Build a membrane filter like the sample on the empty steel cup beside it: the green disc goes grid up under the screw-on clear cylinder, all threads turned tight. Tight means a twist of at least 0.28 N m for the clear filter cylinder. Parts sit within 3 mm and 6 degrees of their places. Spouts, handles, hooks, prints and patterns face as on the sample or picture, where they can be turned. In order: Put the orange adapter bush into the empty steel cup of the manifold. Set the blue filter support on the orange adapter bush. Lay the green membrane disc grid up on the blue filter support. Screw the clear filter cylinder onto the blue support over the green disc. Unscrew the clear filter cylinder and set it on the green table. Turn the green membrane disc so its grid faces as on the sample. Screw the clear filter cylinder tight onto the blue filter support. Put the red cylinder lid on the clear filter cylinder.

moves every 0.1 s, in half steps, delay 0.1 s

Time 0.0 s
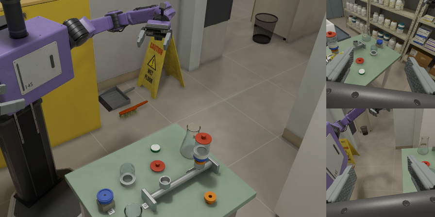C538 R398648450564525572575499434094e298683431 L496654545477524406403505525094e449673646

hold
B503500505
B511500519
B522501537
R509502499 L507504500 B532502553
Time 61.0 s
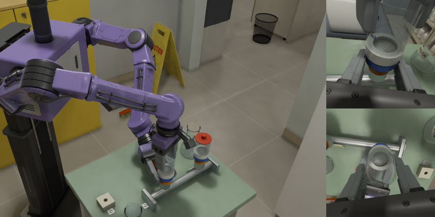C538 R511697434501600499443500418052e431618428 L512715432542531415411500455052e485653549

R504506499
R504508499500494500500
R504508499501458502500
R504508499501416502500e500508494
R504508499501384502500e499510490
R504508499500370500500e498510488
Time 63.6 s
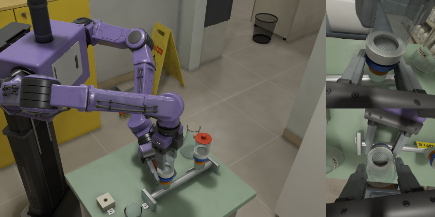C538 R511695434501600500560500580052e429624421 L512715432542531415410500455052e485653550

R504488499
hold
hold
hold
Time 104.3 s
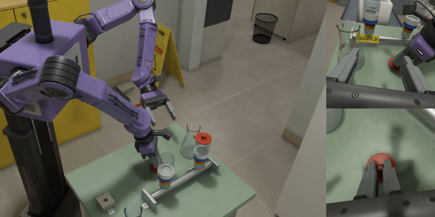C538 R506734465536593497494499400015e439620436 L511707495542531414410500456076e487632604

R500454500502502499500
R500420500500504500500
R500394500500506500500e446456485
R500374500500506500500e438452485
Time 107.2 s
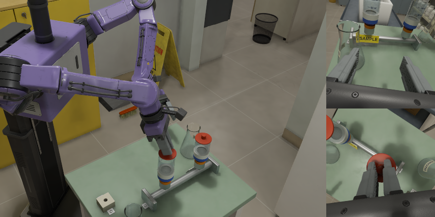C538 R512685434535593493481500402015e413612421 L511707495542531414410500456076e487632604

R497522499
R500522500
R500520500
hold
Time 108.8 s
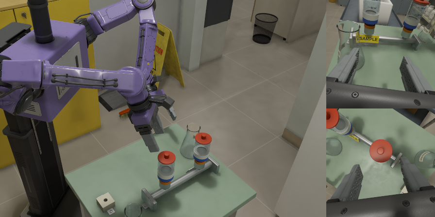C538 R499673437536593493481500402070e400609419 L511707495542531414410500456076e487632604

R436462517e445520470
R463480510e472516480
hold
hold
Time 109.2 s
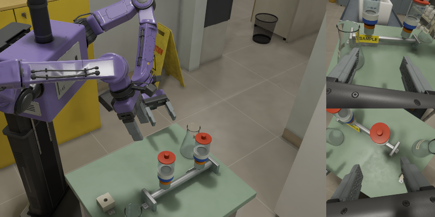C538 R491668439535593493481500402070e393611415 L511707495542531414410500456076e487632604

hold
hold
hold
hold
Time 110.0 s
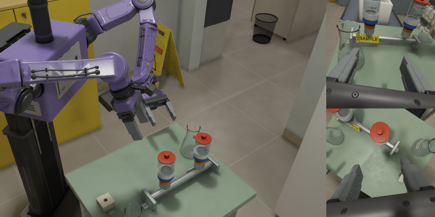C538 R491668439535593493481500402070e393611415 L511707495542531414410500456076e487632604

hold
hold
hold
hold
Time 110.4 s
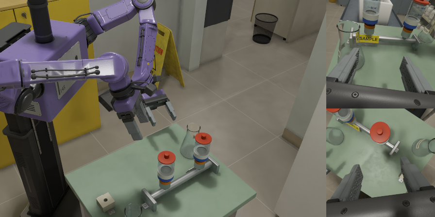C538 R491668439535593493481500402070e393611415 L511707495542531414410500456076e487632604

done
